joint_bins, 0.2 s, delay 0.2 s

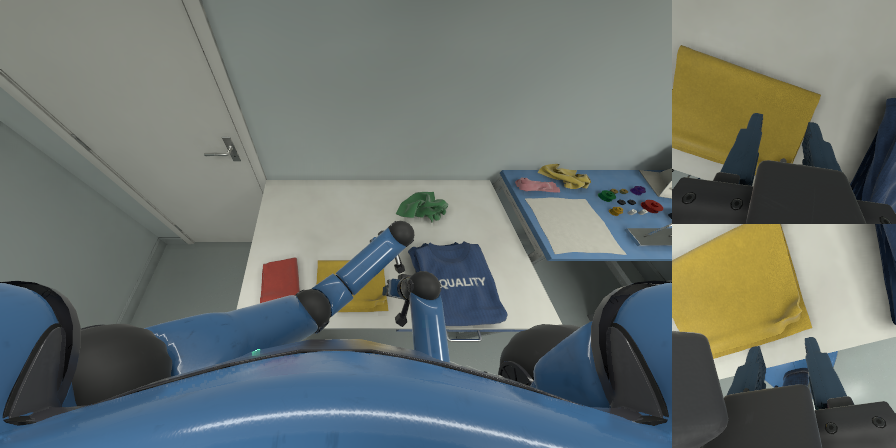R joints 1 -26 129 7 -91 10, 317 -194 986, 21 12 -97, -16 -98 -15, 42. L joints -50 28 69 -15 -93 56, 471 -158 992, 23 12 -97, 15 -99 -8, 42. Torso joints 845. Base. Head 0 57. Camera 100 -1 1757, 54 0 -84, 0 -100 0

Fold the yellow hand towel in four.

129 127 130 129 128 118 114 126 135 116 127 133 123 115 128 128 128 128 128 128
